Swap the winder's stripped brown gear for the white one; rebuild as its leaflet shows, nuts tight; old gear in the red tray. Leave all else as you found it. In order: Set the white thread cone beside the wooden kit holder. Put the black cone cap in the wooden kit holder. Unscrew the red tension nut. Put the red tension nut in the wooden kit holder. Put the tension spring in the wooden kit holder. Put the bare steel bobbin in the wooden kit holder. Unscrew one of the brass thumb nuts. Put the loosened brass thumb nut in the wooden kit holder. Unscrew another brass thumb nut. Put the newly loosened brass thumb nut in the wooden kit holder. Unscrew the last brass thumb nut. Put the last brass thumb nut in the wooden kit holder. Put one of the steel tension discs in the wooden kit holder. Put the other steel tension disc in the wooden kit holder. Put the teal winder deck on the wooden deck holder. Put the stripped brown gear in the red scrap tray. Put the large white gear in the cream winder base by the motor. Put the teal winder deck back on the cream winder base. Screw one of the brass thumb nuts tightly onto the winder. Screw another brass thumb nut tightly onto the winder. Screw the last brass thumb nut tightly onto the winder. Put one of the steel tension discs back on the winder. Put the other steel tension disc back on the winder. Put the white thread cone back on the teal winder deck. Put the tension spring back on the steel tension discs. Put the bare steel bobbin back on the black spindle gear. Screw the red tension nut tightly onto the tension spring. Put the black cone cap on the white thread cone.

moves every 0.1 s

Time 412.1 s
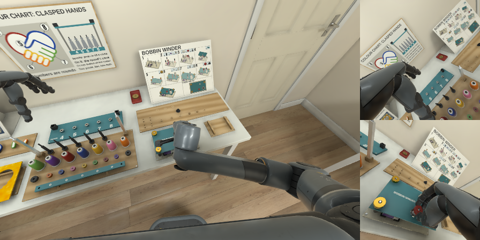C551 R499640333499600500492500600012t510533622i525563625m506560623r486542557e587606280 L392580327500600499511499401096t517513622i529394623m506393625r482393621e383588233 E495552

Rt519545471i498471486m500479488
Rt518545472i498468485m500483490
R495498499m500489493
R494499500500503501500t514541474m500497498 L497501499
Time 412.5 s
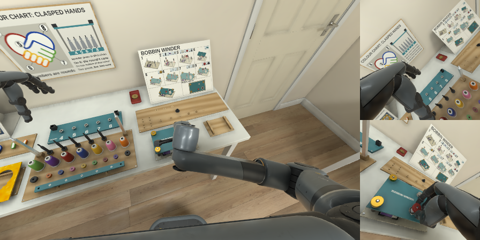C551 R499640333500600501494499600004t516535622i525567626m506545616r486543557e586607280 L391580327500600500511500401096t517513622i529394623m506393625r482393621e382588233 E495552

R493499501500517501500e480508503
R493498501500528500500e468513503
R492498501500520500500t509542474i497468486e475509502
hold
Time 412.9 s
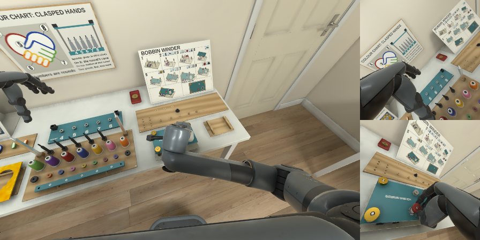C551 R499640333500600501522499598004t513536621i525566626m506546616r486543557e578610280 L391580327500600500511500401096t517513622i529394623m506393625r482393621e382588233 E495552

hold
Rt512543475i497467487m500492497 L499501501
R493499502t505522491i499483495m500496498
R494499502t500499500i500500499m500500499 L498501502
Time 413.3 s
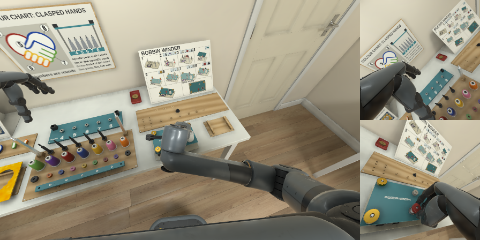C551 R499640333501600501523499597003t512537621i525567626m506547617r486543557e577611280 L391580327500600500511500401096t517513622i529394623m506393625r482393621e382588233 E495552

Ri500501499m500501499
Rt500499499i500502499m500502500
R494499501t501500499i500502500m500504501
Rt501499499i500503500m500505502
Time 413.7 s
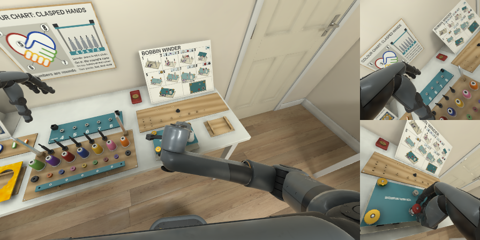C551 R499640333501600500523499597009t511533621i526569625m506547615r486543557e577611280 L391580327500600500511500401096t517513622i529394623m506393625r482393621e382588233 E495552

Rt503492501i500505500m500517506r500498504 L498501500
R495499502t505490502i500503499m500523508r500498506 L498501501
Rt504493502i500499499m500529510r500498507
R495500504i500497499m500531510r500499505
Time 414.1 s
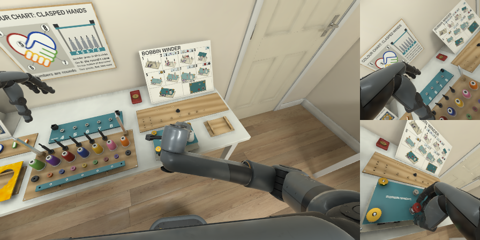C551 R499639333500600501523499597025t515525623i526572625m506561620r487541562e577611281 L391580328500600500511500401096t517513622i529394623m506393625r482393621e383588234 E495552

R495496504t501500501i500497500m500525507r500499504
R499484501m500500501
R501476499m500490498 L501499499
R502474499m500488498
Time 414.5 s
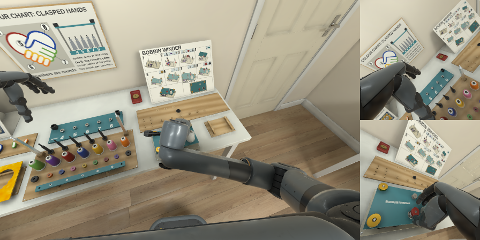C551 R499634333500600500523500597032t516524624i526569625m506576626r487540566e577610281 L392580327500600499511499401096t517513622i529394623m506393625r482393621e383588233 E495552

R501475507m500493499
R499476518499499500500
R499487531499497500500e496489518
R499503541500495500500e500488517
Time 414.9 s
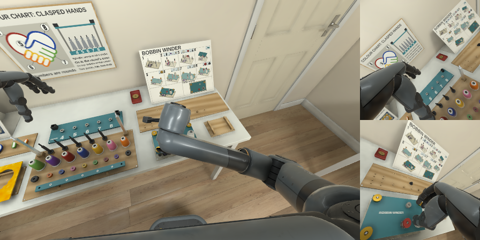C551 R498625340500600500520500598028t516524624i526569625m506569625r487540566e574607287 L392580328500600500511500401096t517513622i529394623m506393625r482393621e383588233 E495552

R499512547501495500500e499488515
R499515549501495500500e496488514 L500499499
R499515549500495501500e494489514
R499516549500495501500e493489515
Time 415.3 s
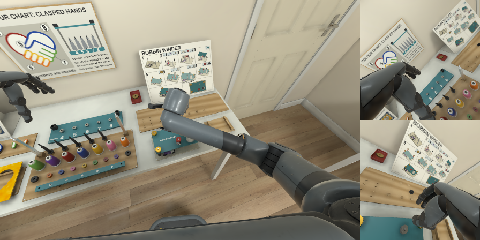C551 R497630358500600499514500599028t516524624i526569625m506569625r487540566e572602293 L391580327500600500511500401096t517513622i529394623m506393625r482393621e383588233 E495552

R499516549501495500500e490488515
R499515549501495500500e487487515
R499518547501495501500
R500522545501495501500
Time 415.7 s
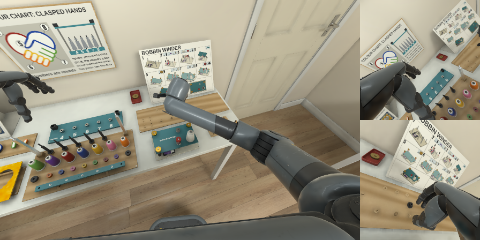C551 R496636380500600499506501600028t516524624i526569625m506569625r487540566e566596300 L391580327500600500511500401096t517513622i529394623m506393625r482393621e383588233 E495552

R500525533501496501500
R500526517
R501520506
R501509501
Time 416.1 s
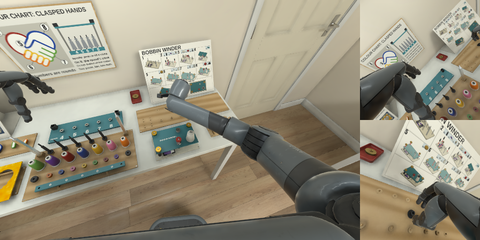C551 R496648392499600499502501600028t516524624i526569625m506569625r487540566e560595302 L391580327500600500511500401096t517513622i529394623m506393625r482393621e383588233 E495552

hold
R500500500501500500500
hold
hold
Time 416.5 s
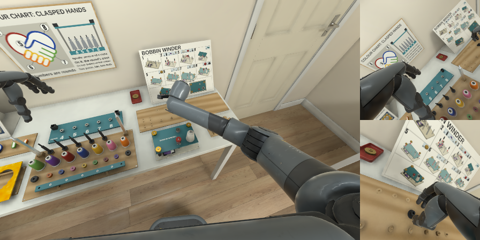C551 R496648392499600500502500600028t516524624i526569625m506569625r487540566e560595302 L391580327500600500511500401096t517513622i529394623m506393625r482393621e383588233 E495552

R500502500
R500510500
R500518501
R499519501
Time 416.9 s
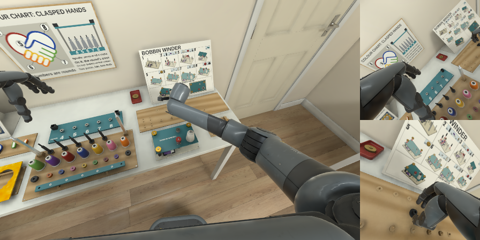C551 R496651392499600500502500600028t516524624i526569625m506569625r487540566e558596302 L391580327500600500511500401096t517513622i529394623m506393625r482393621e383588233 E495552

R499514500
R500508500
hold
hold
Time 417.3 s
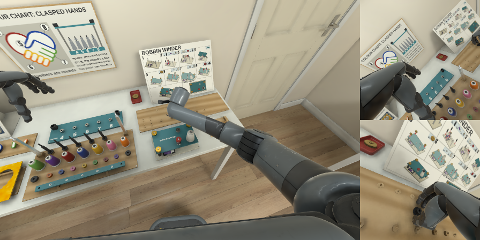C551 R496656392499600500502500600028t516524624i526569625m506569625r487540566e557597301 L391580327500600500511500401096t517513622i529394623m506393625r482393621e383588233 E495552

hold
Rt501503500i500498500m500497500
Rt501505500i500495500m500495500
Rt500505500m500494500
Rt500504500i500495500m500494500
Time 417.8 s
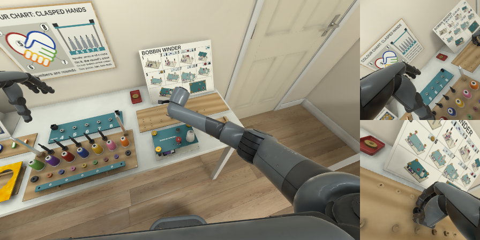C551 R496656392499600500502500600020t517528624i525565625m506564625r487540566e557597301 L391580327500600500511500401096t517513622i529394623m506393625r482393621e383588233 E495552

Rt500504500i500495500m500494500
Rt500504500i500495500m500494500
Rt500505500i500495500m500494500
Rt500505500i500495500m500494500
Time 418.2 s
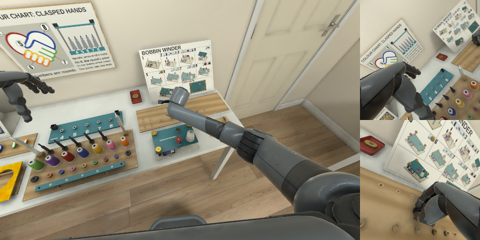C551 R496656392499600500502500600008t517533624i525559625m506557625r487540566e557597301 L391580327500600500511500401096t517513622i529394623m506393625r482393621e383588233 E495552

Rt500500499i500495500m500496500
Rt500499499i499495500m500500499
Ri499494500
Rt500507499i500499499m500497499
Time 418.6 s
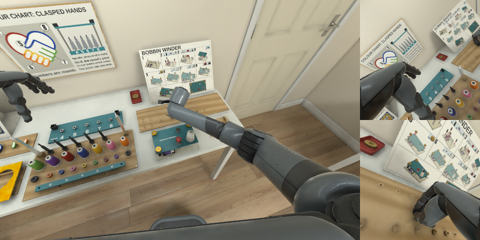C551 R496656392499600500502500600007t517531623i524554625m506556625r487540566e557597301 L391580327500600500511500401096t517513622i529394623m506393625r482393621e383588233 E495552

Rt501511498i500499499m500494499r500500498
Rt501510499i500501499m500495499r500500497
Rt501508498i500498499
Rr500500497
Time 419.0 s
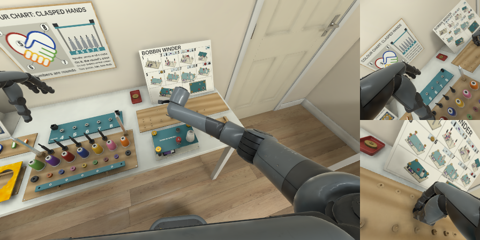C551 R496656392499600500502500600005t517534624i524556625m506555626r487540563e557597301 L391580327500600500511500401096t517513622i529394623m506393625r482393621e383588233 E495552

Rt500506498r500500497
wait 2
Rm500495498r500501499
hold
R501501500
Rr500501499
hold
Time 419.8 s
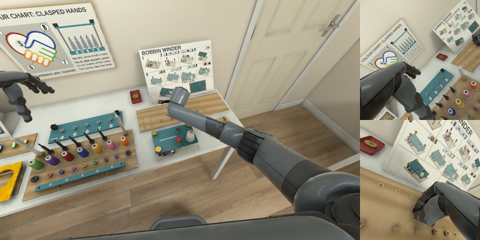C551 R496656392499600500502500600005t517534624i524556625m506555625r487541560e557597301 L391580327500600500511500401096t517513622i529394623m506393625r482393621e383588233 E495552

Rt500507498m500495497r500501499
hold
R500499500m500496498
R500491500
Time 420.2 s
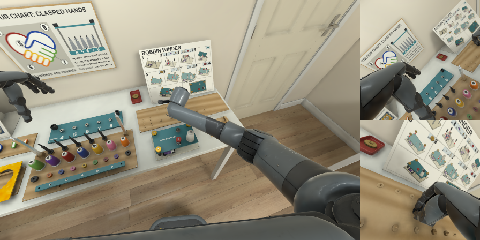C551 R496656392499600500502500600005t517534624i524555625m506555625r487542559e557597301 L391580327500600500511500401096t517513622i529394623m506393625r482393621e383588233 E495552

R500481499t499506498e508495504
R502471493
R505466485500499499500
R509468473500495500500
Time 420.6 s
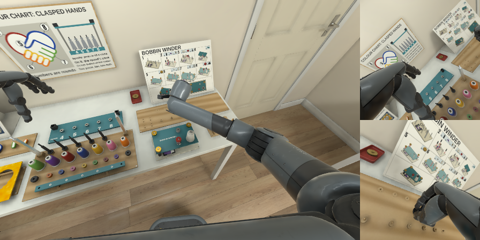C551 R497643387500600501500499600005t517534623i524555625m506555625r487542559e563595301 L391580327500600499511499401096t517513622i529394623m506393625r482393621e383588233 E495552

R512473463499492500500t500508498m500494497
R514475457499491500500i500497499r500500499e539504484
R514475456499491500500t501509498r500501498e538501483
R514476456499491499500e535500482
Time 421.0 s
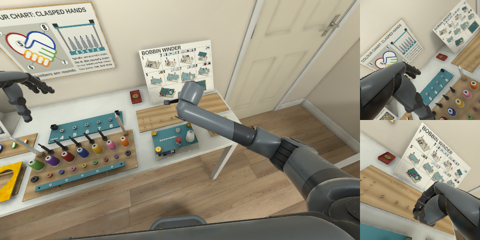C551 R503632369499600501487499599004t517534624i524555625m506555625r486543558e580598295 L391580327500600500511500401096t517513622i529394623m506393625r482393621e383588233 E495552

R514476456499491499500e532499482
R514476455499492500500t500508498r500500499e531498481
R514477455499492500500
R514478457499491500500
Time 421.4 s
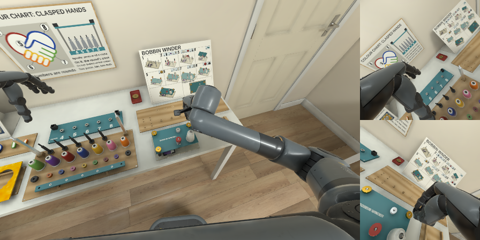C551 R510622350499600501474499597004t517534624i524555625m506555625r486543557e594597286 L391580327500600500511500401096t517513622i529394623m506393625r482393621e383588233 E495552

R513484460499491500500
R509500471499494499500
R505515484
R502514494t500507498
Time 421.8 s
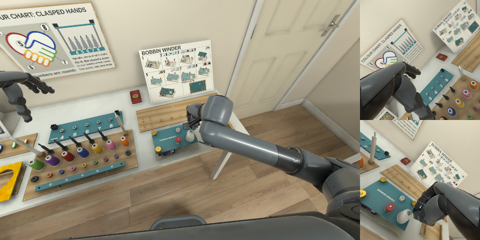C551 R514623339500600501468500595004t517534624i524555625m506555625r486543556e602596278 L391580327500600500511500401096t517513622i529394623m506393625r482393621e383588233 E495552

Rt500506498i500498499r500500501
R500501500r500499502
hold
Rm500495498
